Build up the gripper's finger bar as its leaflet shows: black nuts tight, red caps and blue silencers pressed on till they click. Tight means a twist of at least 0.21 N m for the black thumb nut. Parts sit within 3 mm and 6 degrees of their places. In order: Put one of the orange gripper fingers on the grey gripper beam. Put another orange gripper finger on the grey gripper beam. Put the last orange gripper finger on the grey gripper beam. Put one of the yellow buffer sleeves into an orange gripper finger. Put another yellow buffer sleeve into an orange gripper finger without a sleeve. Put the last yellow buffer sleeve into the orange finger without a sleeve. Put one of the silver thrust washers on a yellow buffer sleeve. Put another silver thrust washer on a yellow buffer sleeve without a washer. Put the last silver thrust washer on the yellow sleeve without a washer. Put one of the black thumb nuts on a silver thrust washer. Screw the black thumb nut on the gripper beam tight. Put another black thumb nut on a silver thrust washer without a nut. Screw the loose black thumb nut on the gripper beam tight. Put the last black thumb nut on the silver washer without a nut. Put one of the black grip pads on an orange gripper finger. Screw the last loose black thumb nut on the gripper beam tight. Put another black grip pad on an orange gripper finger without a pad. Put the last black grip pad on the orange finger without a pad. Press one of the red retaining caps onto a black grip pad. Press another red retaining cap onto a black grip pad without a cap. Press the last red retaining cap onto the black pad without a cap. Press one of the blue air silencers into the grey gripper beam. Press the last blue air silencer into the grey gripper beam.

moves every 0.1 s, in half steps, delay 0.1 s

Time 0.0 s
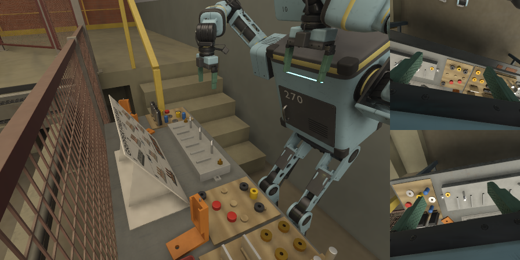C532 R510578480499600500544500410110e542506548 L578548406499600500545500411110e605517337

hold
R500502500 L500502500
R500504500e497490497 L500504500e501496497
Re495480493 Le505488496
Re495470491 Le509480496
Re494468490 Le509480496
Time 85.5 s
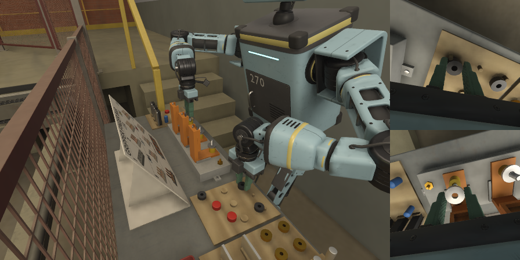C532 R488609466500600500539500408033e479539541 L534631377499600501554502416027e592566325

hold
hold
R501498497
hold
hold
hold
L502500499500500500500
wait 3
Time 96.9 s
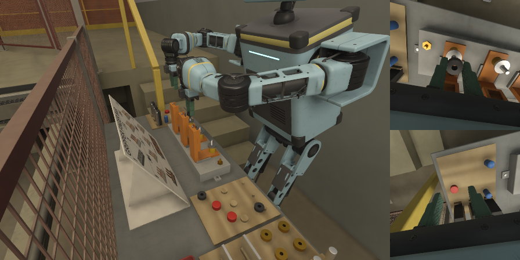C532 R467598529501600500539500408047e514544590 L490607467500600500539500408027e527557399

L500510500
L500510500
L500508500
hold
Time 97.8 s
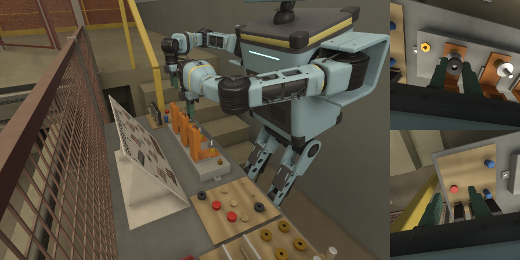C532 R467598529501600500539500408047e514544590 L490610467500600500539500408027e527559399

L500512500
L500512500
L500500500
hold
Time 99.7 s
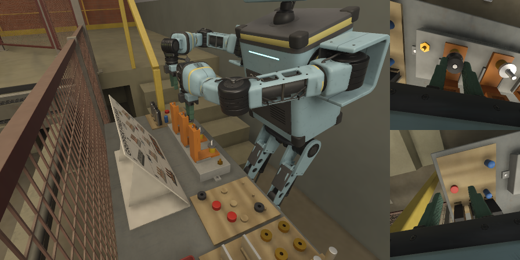C532 R467598529501600500539500408047e514544590 L489611467500600500539500408027e527560399

hold
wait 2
L499500498500548500500
L499500498500598500500
L499500498500618500500
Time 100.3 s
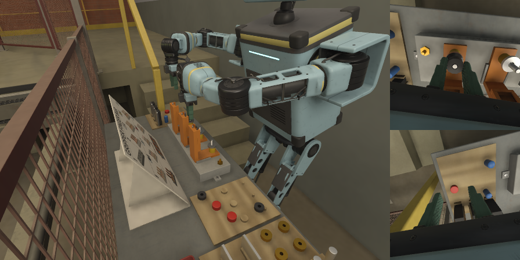C532 R467598529501600500539500408047e514544590 L489611467500600500505500400027e527559399

L499500498502620499500e497486499
L499500498502618499500
L499500498502618499500
L500500500502618499500
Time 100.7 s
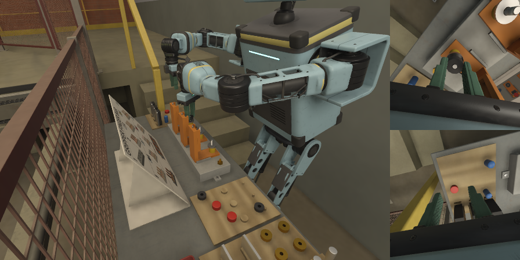C532 R467598529501600500539500408047e514544590 L489612467500600499425499434027e527557399

L500500500502618499500e499488498
L500500500501618497500
L500500500501618497500
L500500500501620497500
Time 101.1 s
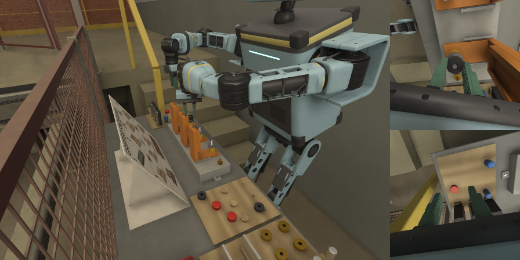C532 R467598529501600500539500408047e514544590 L489612467499600499401499516027e527556399

L500500500501618497500e497492499
L500500500501618497500
L502500499501620497500
L502500499501618497500e500492500
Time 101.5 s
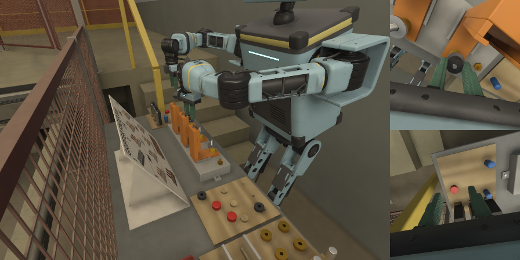C532 R467598529501600500539500408047e514544590 L489612467499600500451500587027e526555399

L502500499501618497500
L502500499502620499500
L502500499502620499500
L502500499501618497500e500492500
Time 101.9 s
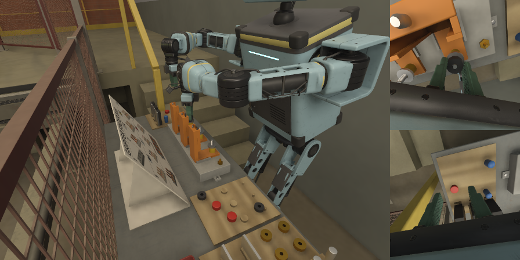C532 R467598529501600500539500408047e514544590 L489612467499600500537501593027e526554399

L502500499501610497514
L501500497501570497511
L500500500502524499500
L500500500500504500500
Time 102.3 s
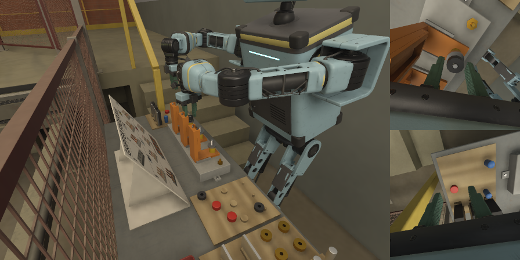C532 R467598529501600500539500408047e514544590 L489612466500600500579500561038e526553399

L500500500500492500500
L500500500500450500500
L500500500500406500500
L500500500500384500500e501500502
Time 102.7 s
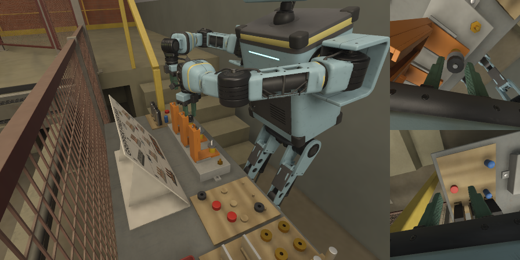C532 R467598529501600500539500408047e514544590 L489612466500600500553500585038e526554398

L500500500498382501500
L500500500498382501500
L500502500500380500500e498506501
L500500500500380500500
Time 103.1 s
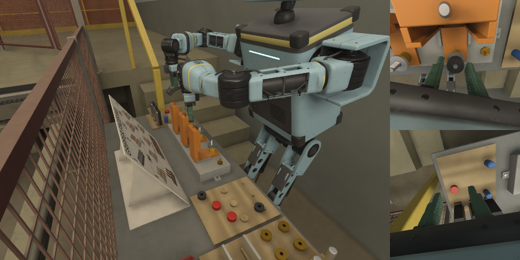C532 R467598529501600500539500408047e514544590 L489612466500600500467500594038e527554399

L500500500497382499500
L500500500497382499500e501502502
L500500500498382501500
L500498500498380501500
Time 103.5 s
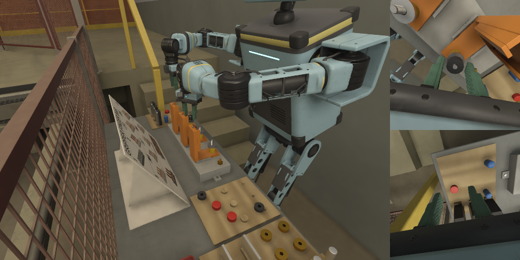C532 R467598529501600500539500408047e514544590 L489612466500600500406500534038e527555399

L500500500500382500500
L500500500500382500500e502504499
L500500500498382501500
L500500500498382501500
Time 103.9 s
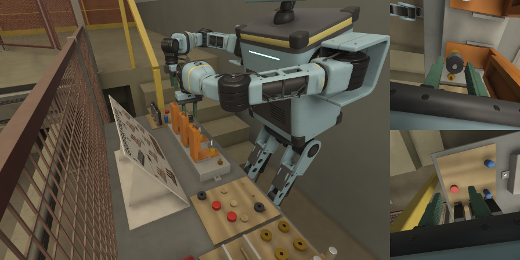C532 R467597529500600500539500408047e514544590 L489611466500600500414500448038e527556399

L502502499500382500500
L500500500498380501500e500506500
L500500500498382501500
L500500500500382500500
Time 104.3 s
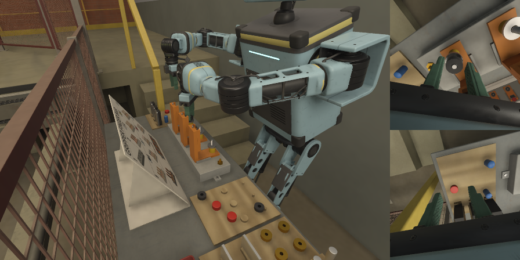C532 R467598529501600500539500408047e514544590 L489612466500600500486499401038e527559399

L500500500500382500500e502508499
L500502500498382501500
L500500500498382501500
L500500500500382500500
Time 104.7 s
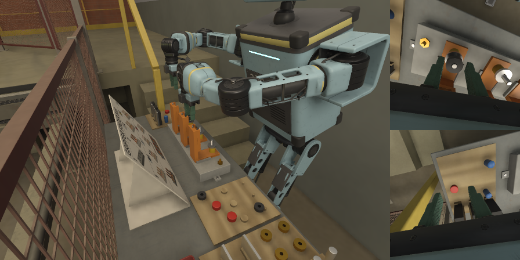C532 R467598529501600500539500408047e514544590 L489612466500600500568500427038e528561399

L500500500500380500500e503510501
L500500500498382501500
L500500500498390501462
L500502500500430500500
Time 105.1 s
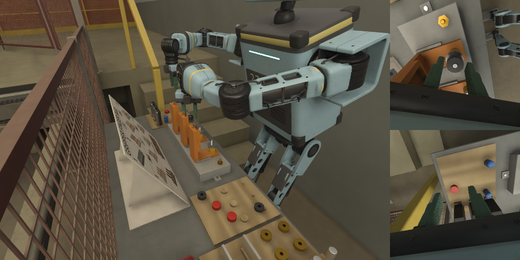C532 R467598529501600500539500408047e514544590 L489612466500600500600500505033e528564400

L500500500
hold
L500500500500500500500
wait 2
L500500500500550500500e497488497
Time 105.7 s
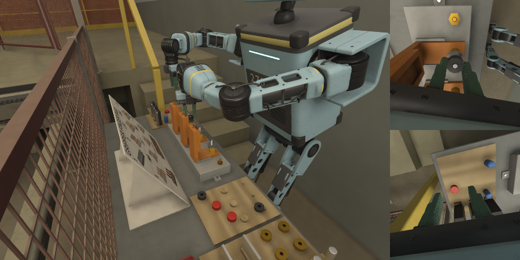C532 R467598529501600500539500408047e514544590 L489612466500600500599500516027e528565400

L500500500500598500500
L501500502502618499500
L501500502502618499500
L503500501502618499500e497482497
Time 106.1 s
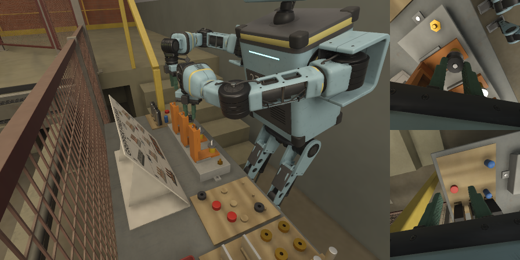C532 R467598529501600500539500408047e514544590 L489612466499600500580500440027e528562399

L503500501502616499500
L502500499501618497500
L502500499500618500500
L502500499500618500500e497488499
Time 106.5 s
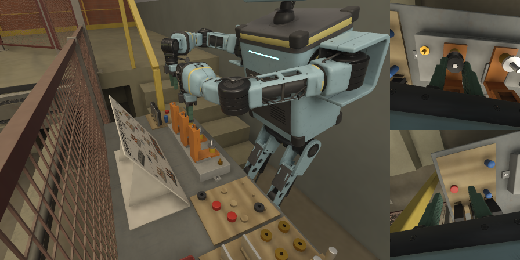C532 R467598529501600500539500408047e514544590 L489612467499600500505500400027e527559399

L504500499501620497500
L504500499501618497500
L503500497502618499500e497488499
L503500497502618499500
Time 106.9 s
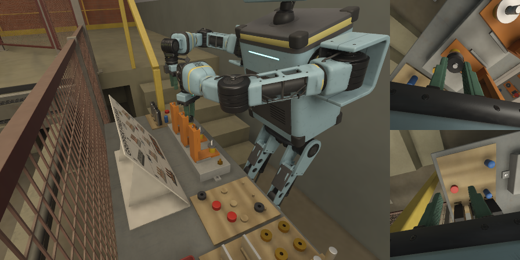C532 R467598529501600500539500408047e514544590 L489612467499600500425499434027e527557399

L503500497501618497500
L501500497499618498500
L501500497501616497500
L500500496501618497500e499490498
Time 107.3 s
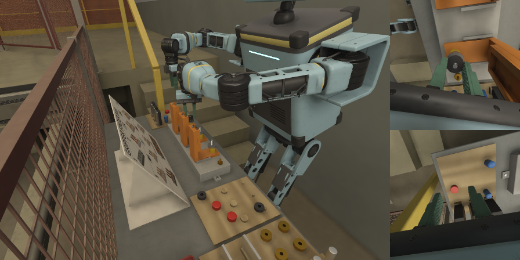C532 R467598529501600500539500408047e514544590 L489612467499600500401499516027e527556399

L500500496500620500500
L499500496500616500500
L499500496499618498500
L499500496500618500500e497490499
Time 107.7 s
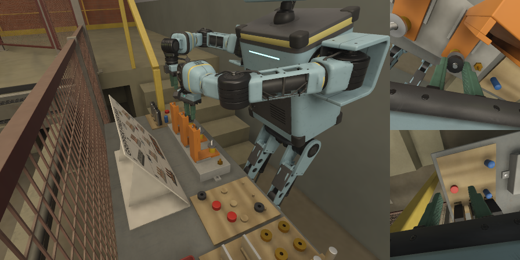C532 R467598529501600500539500408047e514544590 L490612467500600500450500587027e527555399

L499500498502618499500
L499500498502618499500
L497500499502616499500
L497500499502616499500e501492502
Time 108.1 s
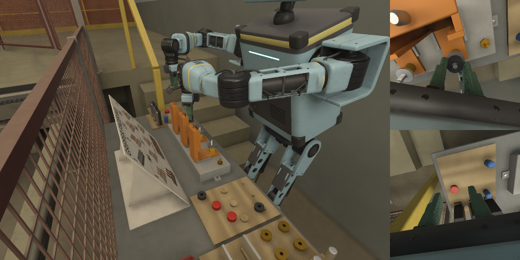C532 R467598529501600500539500408047e514544590 L490612466500600500536500593027e526554399

L497500499502610499515
L498500501502568499511
L500500500502526499500
hold
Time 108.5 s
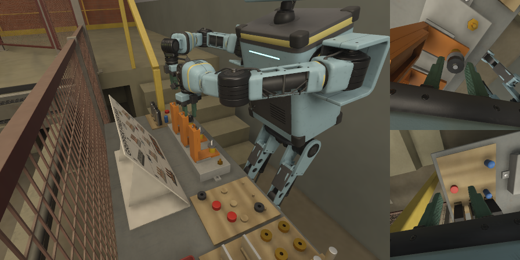C532 R467598529501600500539500408047e514544590 L489612466500600500578500563038e527553399

L500500500500492500500
L500500500498450501500
L500500500498406501500e498500501
L501500502500384500500
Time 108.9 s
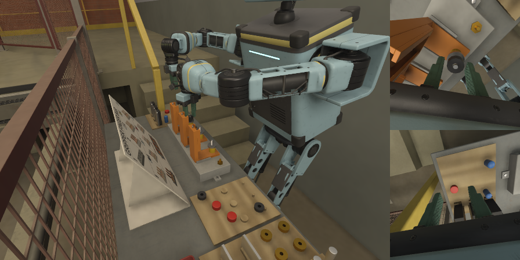C532 R467598529501600500539500408047e514544590 L489612466500600500551500586038e527553399

L500500500500382500500
L500500500498382501500e500502500
L500500500498382501500
L500500500498382501500
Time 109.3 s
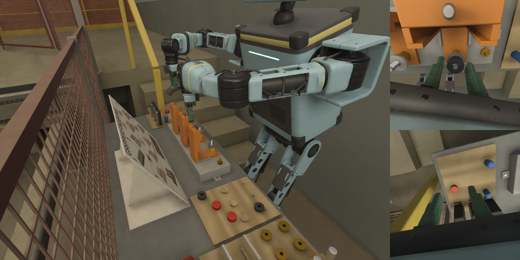C532 R467598529501600500539500408047e513544590 L489612466500600500466500594038e526554399

L500500500500382500500e501502502
L500502500500382500500
L500500500498380501500
L502502499497380499500
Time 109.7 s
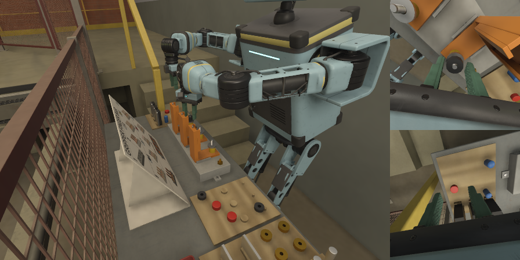C532 R467598529501600500539500408047e514544590 L489612466500600500405500532038e527555399

L500498500500382500500e500504500
L500500500500382500500
L500500500498380501500
L500502500498382501500e500506500
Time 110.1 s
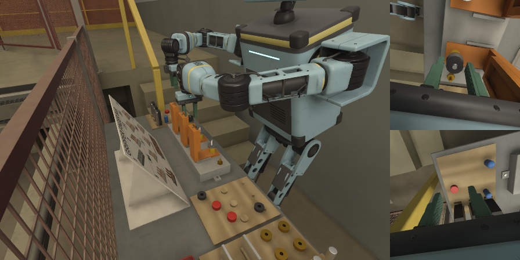C532 R467598529501600500539500408047e514544590 L489612466500600500415500447038e527557399

L500500500500382500500
L500500500500382500500
L500500500498380501500e501506502
L500500500498380501500
